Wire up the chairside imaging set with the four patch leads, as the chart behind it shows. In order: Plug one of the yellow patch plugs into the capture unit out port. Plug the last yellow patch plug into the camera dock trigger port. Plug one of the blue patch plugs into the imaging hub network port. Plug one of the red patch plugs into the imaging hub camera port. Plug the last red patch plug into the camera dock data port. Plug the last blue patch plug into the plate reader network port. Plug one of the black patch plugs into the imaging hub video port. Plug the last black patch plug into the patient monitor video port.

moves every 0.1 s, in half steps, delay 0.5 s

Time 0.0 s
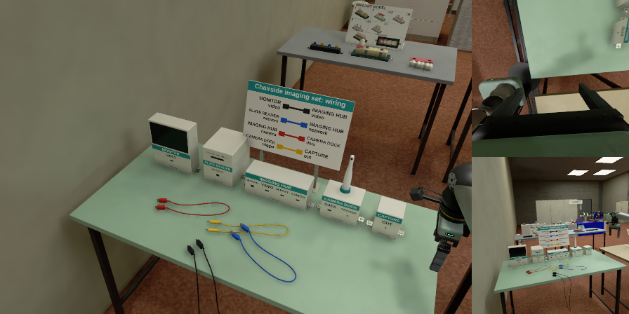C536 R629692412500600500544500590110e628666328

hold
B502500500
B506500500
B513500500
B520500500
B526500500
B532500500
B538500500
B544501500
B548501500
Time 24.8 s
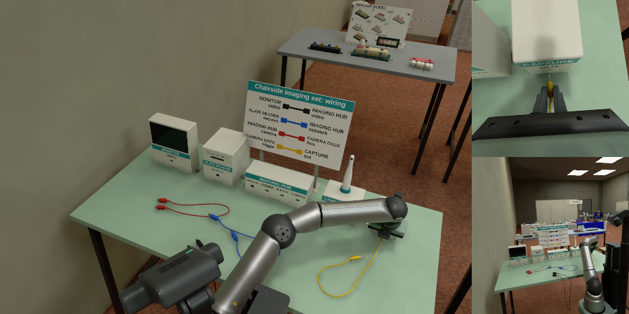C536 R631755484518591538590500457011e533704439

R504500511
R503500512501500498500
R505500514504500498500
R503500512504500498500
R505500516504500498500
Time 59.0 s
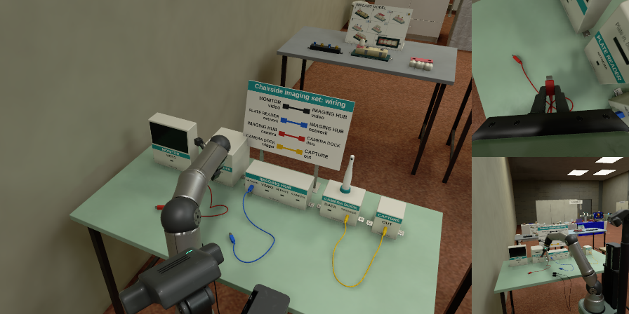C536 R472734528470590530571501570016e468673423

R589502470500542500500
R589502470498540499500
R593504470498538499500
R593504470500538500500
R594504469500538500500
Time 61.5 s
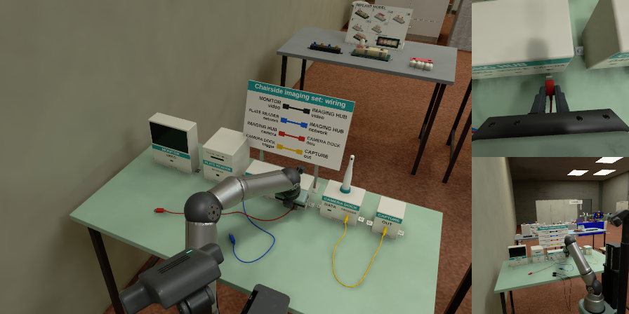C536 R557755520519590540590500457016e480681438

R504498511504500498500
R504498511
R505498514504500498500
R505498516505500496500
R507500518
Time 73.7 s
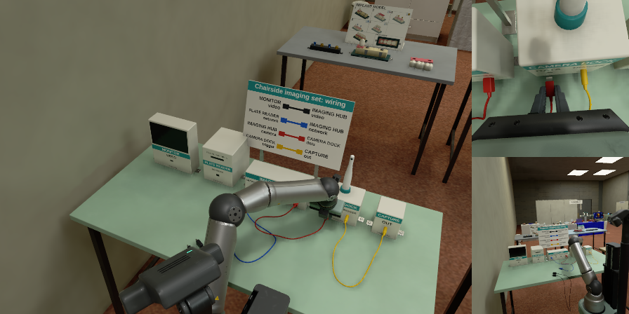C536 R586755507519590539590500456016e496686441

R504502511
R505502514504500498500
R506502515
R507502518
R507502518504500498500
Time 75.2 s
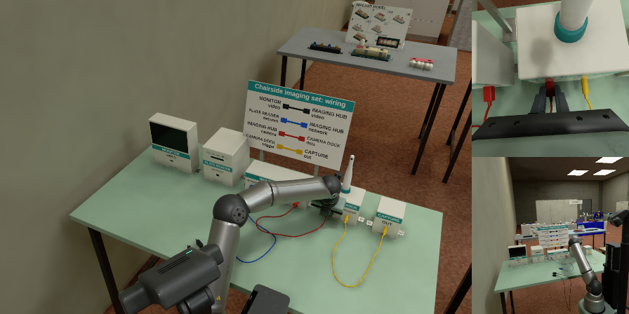C536 R588755511519589540590501456016e499688443

R500498500
R496486495
R494476488
R494468485
R492462484
R488446476
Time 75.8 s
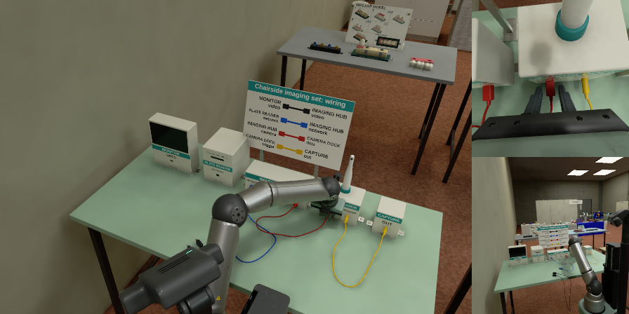C536 R587756511520589542590500457031e498687443

R486438469
R487446475e483482477
R491462483
R496480492
hold
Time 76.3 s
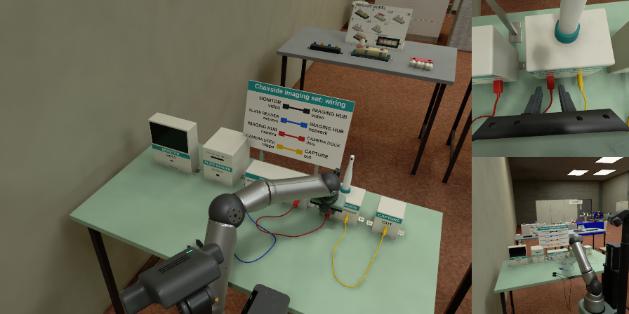C536 R586747507520589542590500457031e496684439

hold
hold
hold
B505500500
B515500500
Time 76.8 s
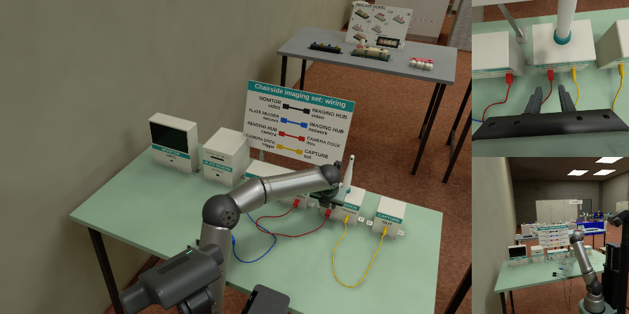C536 R583736502520589542590500457031e493679433

B526500500
B537500500
B545500500
B552500500
B558500500
B563500500
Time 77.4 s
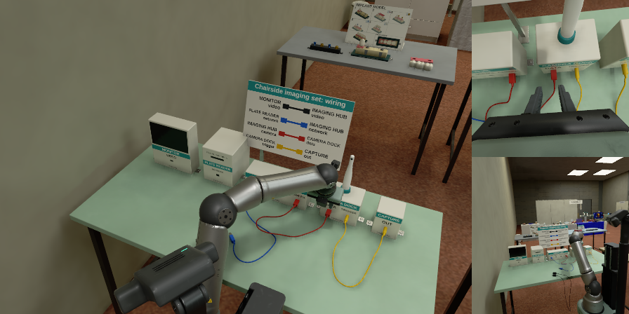C536 R580736504520589542590500457031e491679434

B566501500
B566501500
B565500500
B562500500
B557500500
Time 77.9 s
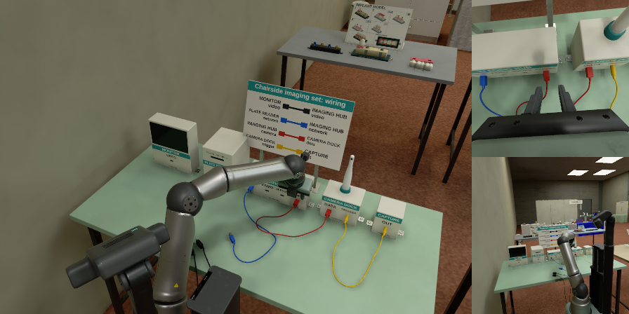C536 R555736516520589542590500457031e467679446

B550500500
B542500500
B534500500
B525500500
B514500500
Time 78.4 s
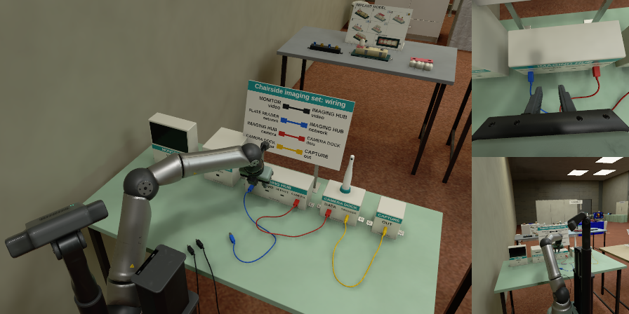C536 R522736531520589542590500457031e435680461

hold
hold
hold
hold
hold
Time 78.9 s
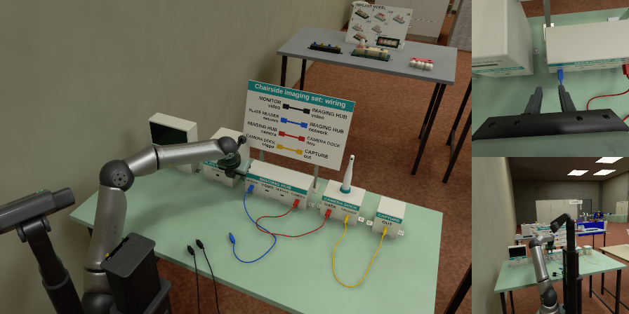C536 R505736540520589541590500457031e415679471

R497502478500494500487
R494506452500484500500
R492508431499474502500
R490510424497466500500
R490508421497462500500
R488508423497458500500
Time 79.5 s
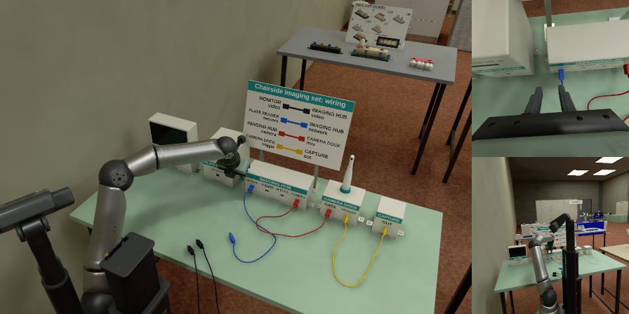C536 R505736540520589542590500457031e414679471

R490510424497458500500
R489512426499458502500
R490518427497458500500
R490526427497458500500
R491540430497460500500
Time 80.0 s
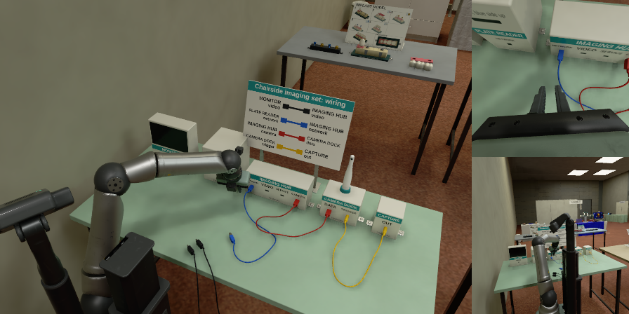C536 R502738522509589544598500482018e416673458

R491548433498464499500
R493548447498476499500
R495540461499488502500
R497524480
hold
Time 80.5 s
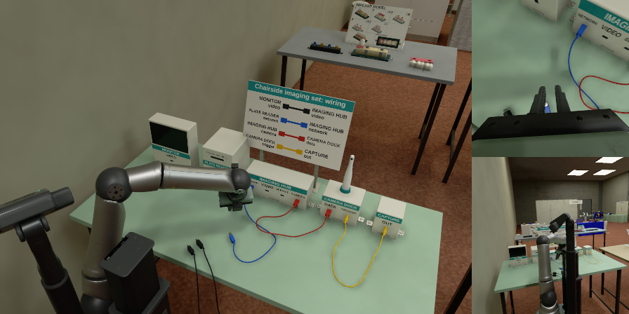C536 R499743501491590542598500522018e421671450

R500500500498500499500
hold
R501502498498500503500
R507508498493502520500
R511514496485504536500
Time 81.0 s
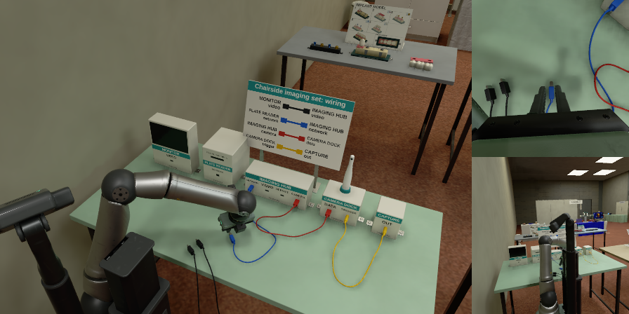C536 R498754489482590539591500541018e424671449

R511518496483506542500
R508518496484506541500
R507520498486504537500e563554543
R504520498489504531500
R501518498493502520500
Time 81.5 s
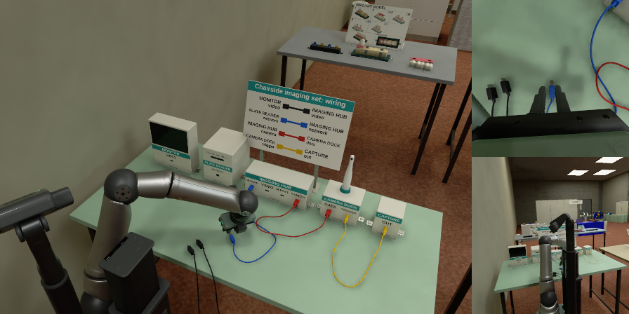C536 R498754488478590536591507540018e427673452

R500516500
R500516500500500500500
R500514500
R496508499
R491504498
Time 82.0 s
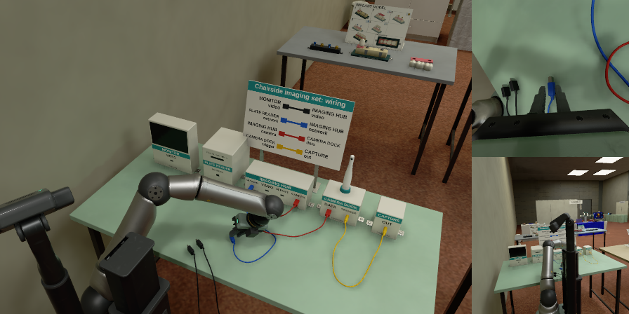C536 R501760487448581525584544532018e445687465

R490504497
R490506497500500497500
R490506497505500486500
R490504497509500474495
R490504497510502470500
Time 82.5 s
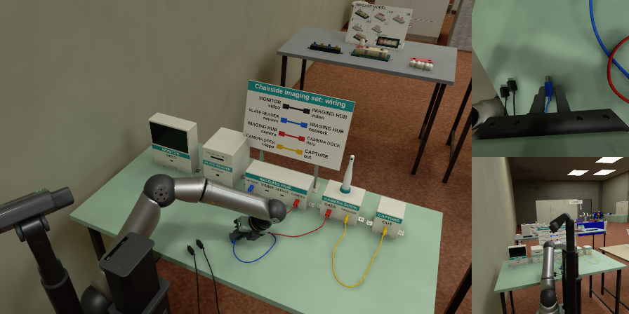C536 R500763487445580524583547531018e447689466

R491502496511502469500
R494500498511500469500
R494502498510500470500
R496504499510500470500
R497504498509500472500
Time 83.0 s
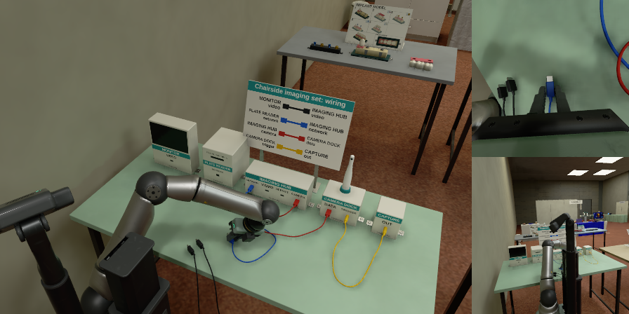C536 R497764486453584527586538533018e441684463

R498508499505500484500
R500512500
R500512500498500499500
R500508500
hold
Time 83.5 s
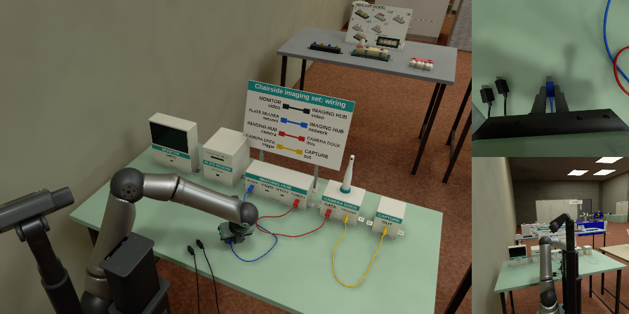C536 R496764486478590537593508535015e427673453

hold
R500476503499500502493
R500446507500504500493
R496416515500514500493
R495402526500522500500
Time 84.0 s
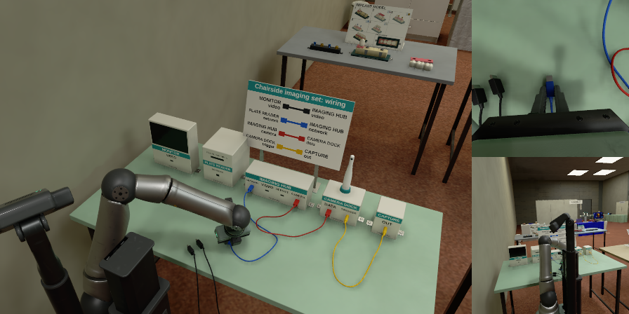C536 R496765485486591540594499535015e424671450

R489412547500528500500
R483432568499534502500
R481462584499536502500
R480486593500536500500
R479502597501538498500
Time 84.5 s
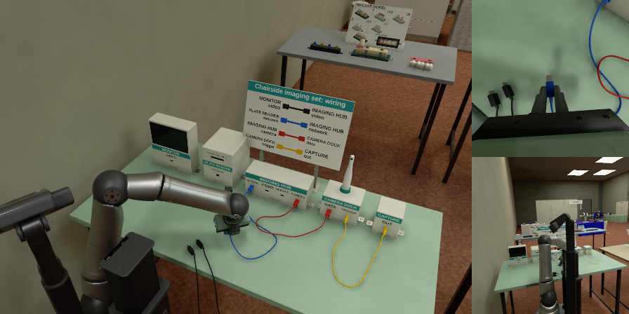C536 R495752488489591540596500528014e420669445

R477506596501538498500
R480510595502536501500e477514553
R483514598502534501500
R495522602500532500500
R507530599500528500500
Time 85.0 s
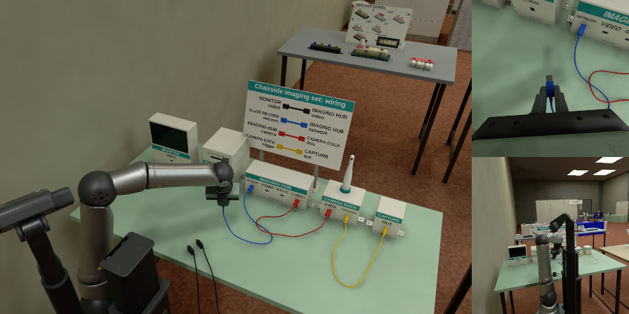C536 R490739509502591541600500495014e412667441

R514532581501518498500
R517526553501510498500
R514514528
hold
hold
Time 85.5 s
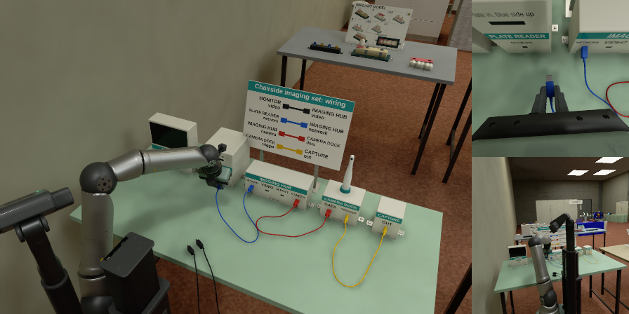C536 R487743536515591538593500463014e407672458

hold
hold
hold
hold
R501500498
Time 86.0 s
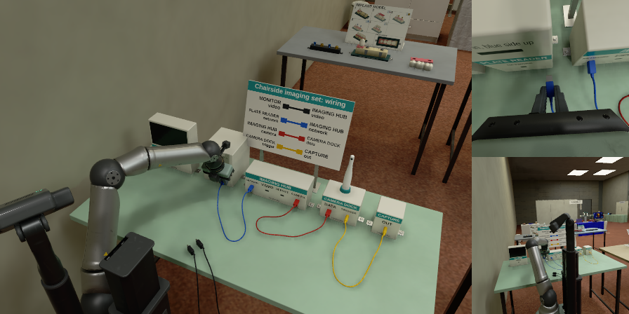C536 R490748547518591538590500457014e408678471

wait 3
R491504506
R477512513503500500500
R467518520504500498500
R461520525504500498500
R457522530504500498500
R463524529504502498500
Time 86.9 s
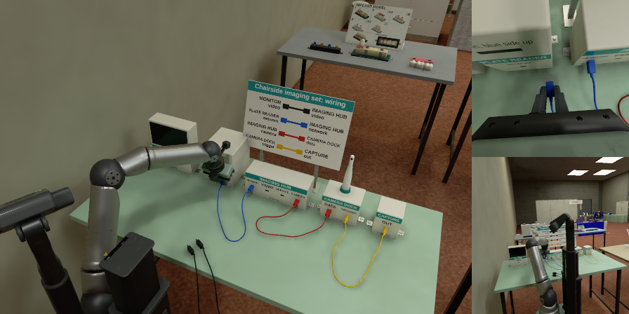C536 R490748546518591538590500457014e408678470

R478518529
R491510526503500500500
R501504518
R506502512
R504500511
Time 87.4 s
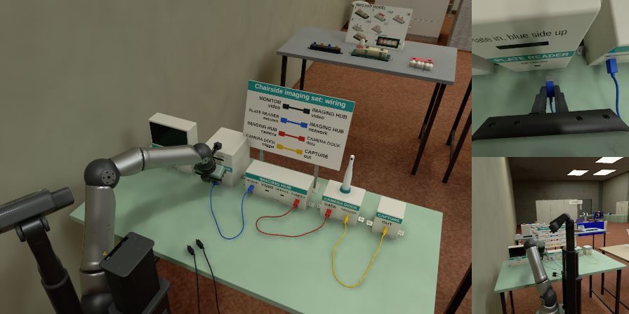C536 R481753552520589541590500457014e404678470

R503500510
R506500509
R507500508
R504500508
R503500510
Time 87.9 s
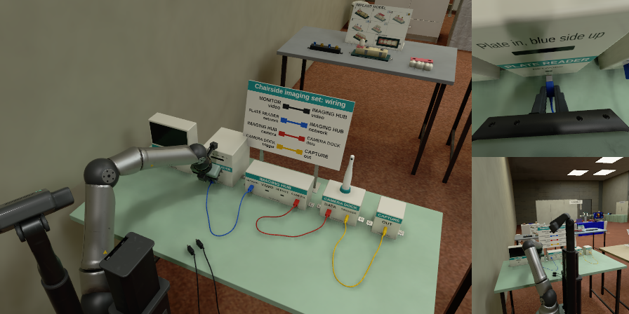C536 R478756558520588542590500456014e403680474

R506498512501500498500
R507498513504500498500
R506498512
R508500516505500496500
R508500519
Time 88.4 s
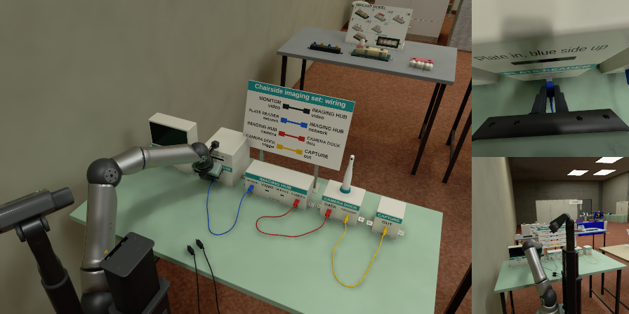C536 R479756560520589542590500456014e404682476

R508500519
hold
hold
R502500507507500498500
R498500499
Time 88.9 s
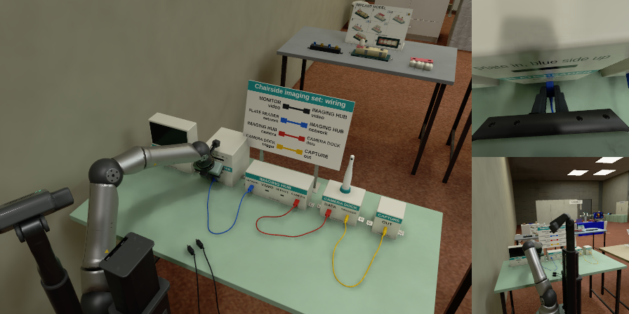C536 R480756562521588542590500456014e405683477

hold
R500498497500500500515
R500498497500500500500
hold
hold
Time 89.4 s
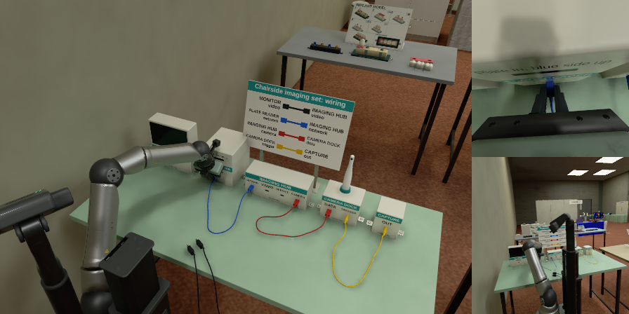C536 R481756563521588543590500456014e405683477

R498498499
R496488495
R494476488
R489464474
R486456462500498500500
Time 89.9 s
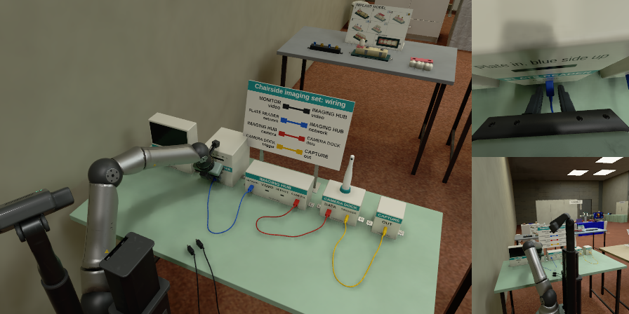C536 R480756562521587544590500456029e404682476

R484448442499488502500
R482446428497476500493e501458423
R485456418497470500500e508462418
R486472416497466500500
R490486414497462500500
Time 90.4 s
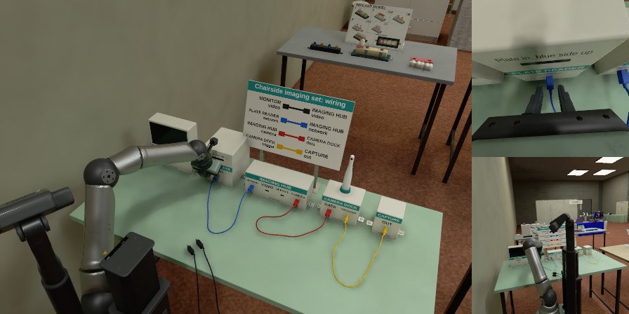C536 R479749558521587545590500457029e403679472

R490494417497460500500
R492500418496458502500
R492500418496458502500
R494500420497458500500
R492500418497458500500
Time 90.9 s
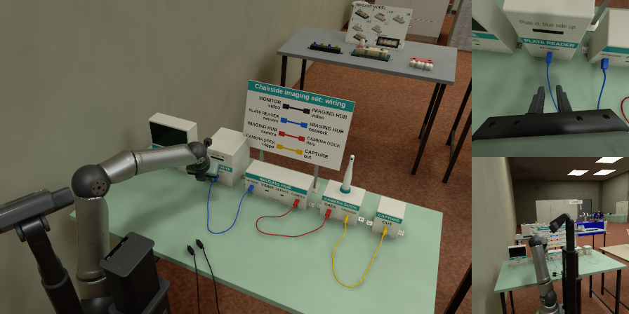C536 R475738537510588547598500481022e404669451

R493502417496458499500
R493506417496460499500
R493514417496462499500
R493526417497462500500
R492544421498464499500
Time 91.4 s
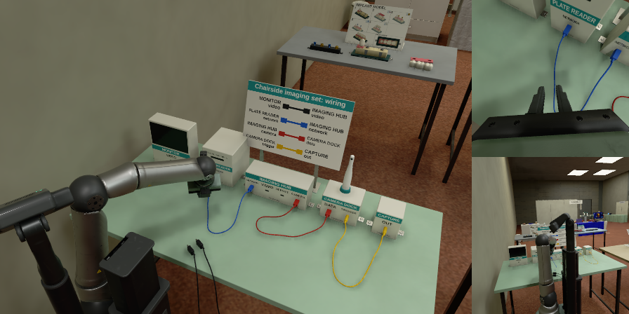C536 R472738514491589545598500520022e408665435

R492558428498468499500
R494556445497478500500
R497546465497488500500
R499526482498496499500
R499508494
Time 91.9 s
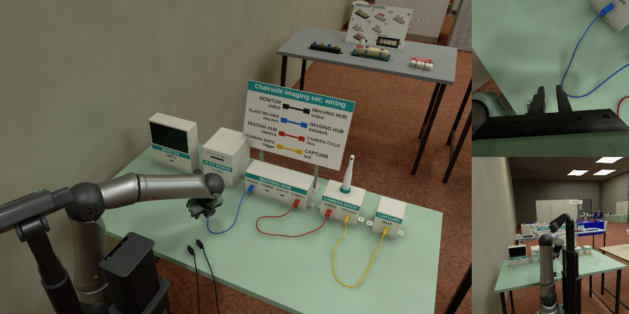C536 R471743491476590537583500555022e409664427

hold
hold
hold
hold
hold
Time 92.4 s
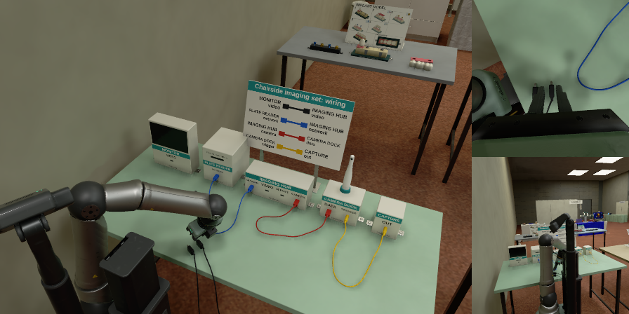C536 R469754480471590532575500567022e410664428

R500500503
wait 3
R506530492500506500500
R511556486500512500500
R507546490500510500500
R502524497
R500510500
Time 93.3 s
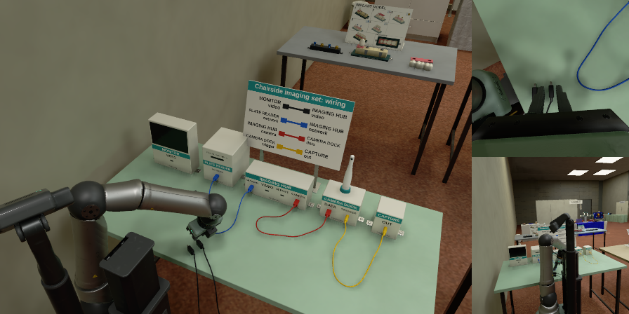C536 R469754481472591532575500566022e410664428

R500504500
hold
R500500500500500500488
R500500500
hold
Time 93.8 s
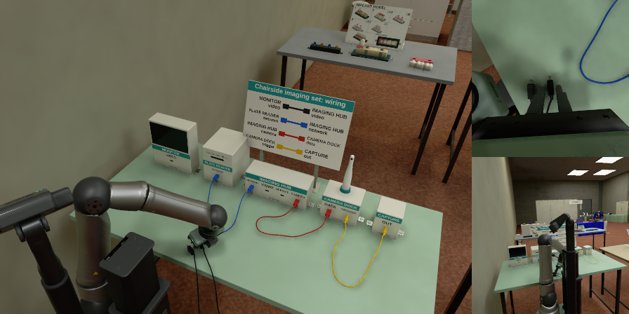C536 R471763479474590533579500562022e412665434

hold
hold
hold
R502500501
R505500506
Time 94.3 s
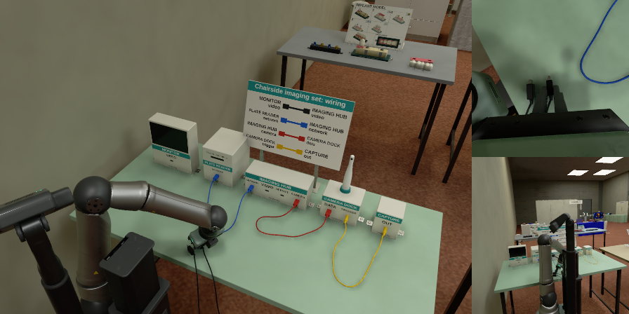C536 R471763479474590533579500562012e412665434

R510498510
R513500515
R515502517500500500511
R510502513
hold
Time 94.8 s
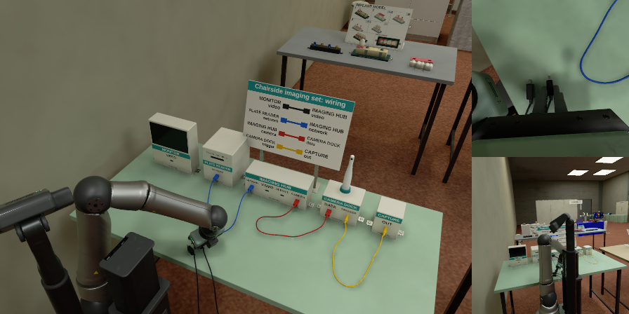C536 R471763479474590533579500562012e412665434

hold
R500498500
R500490500
R500478500
R495460504
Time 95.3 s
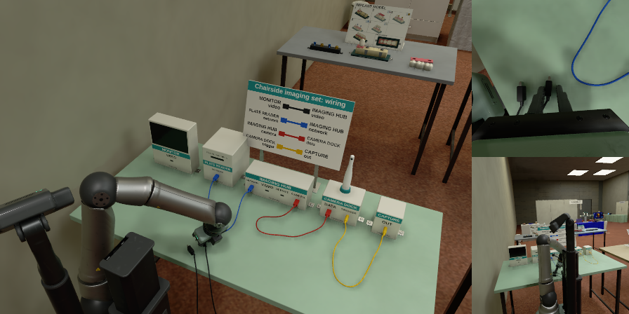C536 R474764483474591533579500562023e414667440

R491450508
R495464506
hold
hold
R500500500
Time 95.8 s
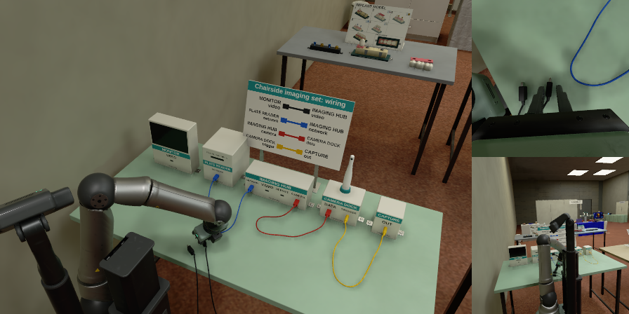C536 R474760483474591533579500562023e413666439

hold
hold
hold
Re504498491
hold
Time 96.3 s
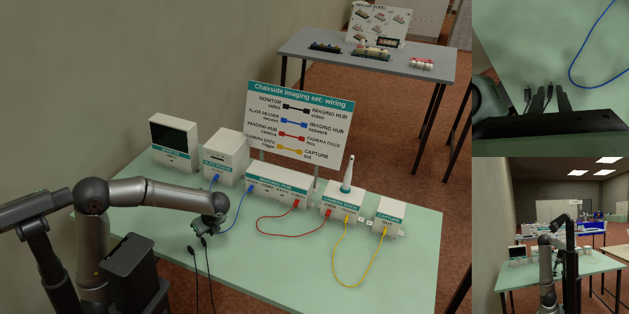C536 R473754484474591533579500562023e411665433

Re504500488
hold
Re506500489
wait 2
Re504500491
hold
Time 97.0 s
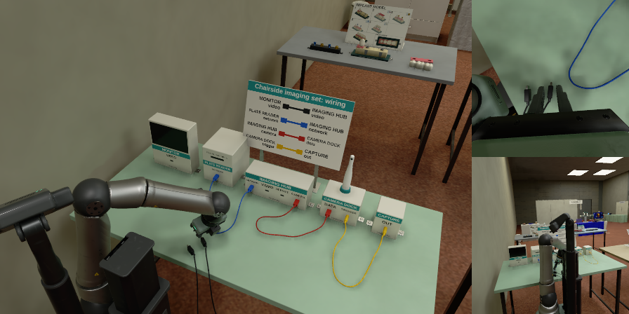C536 R473754484474591533579500562023e412665432

R501500498502502497500
R495506496511506483500
R494510488519512469500
R493510487521514466500e438494433
R496512489521512466500
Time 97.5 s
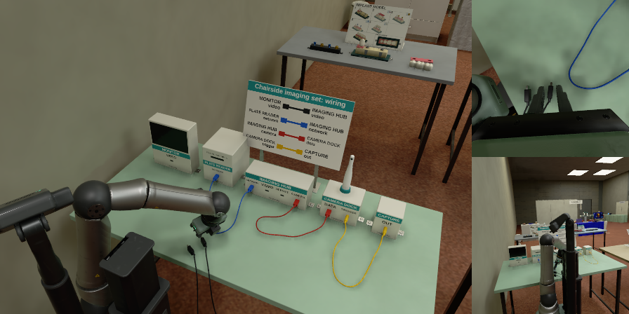C536 R473754484474591533579500562023e413665429

R497512490520512467500
R496512495519512469500
R497512498519512472500e463506466
R498512496515510477500e470506480
R501512496508506486500e487502490
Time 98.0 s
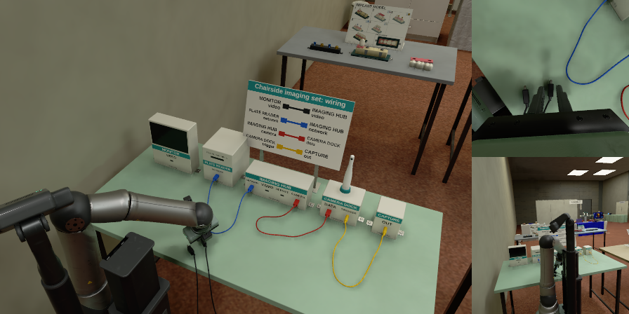C536 R472756482497588547581475553023e404664418

R500512500502502494500
R502514501
R500514500
R506508502
R511504506
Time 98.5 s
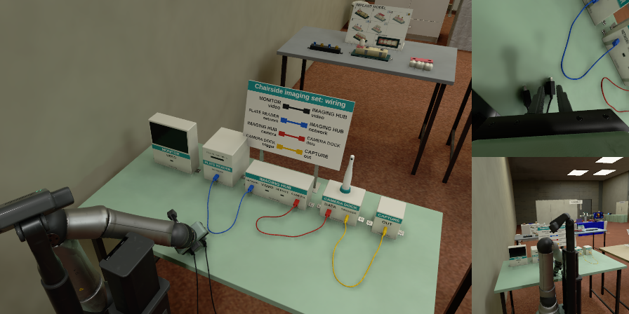C536 R471760480524577560575447539023e393665407

R514506508
R514508508499500504500
R511508509492500517500
R510506507485500529496
R511504506482500534500
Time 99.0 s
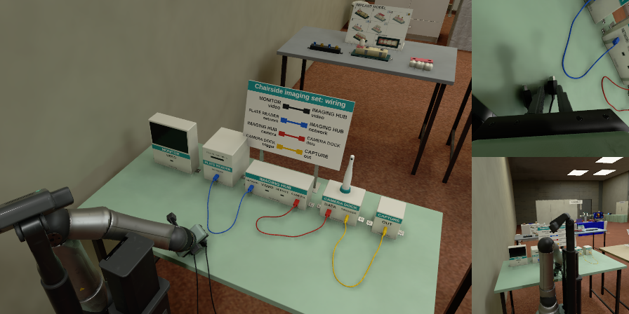C536 R472762481526576560574445538023e394664407

R510504503482500534497
R508506503483500535497
R508508503483500535500
R505508504483500532500
R503508502484500531500
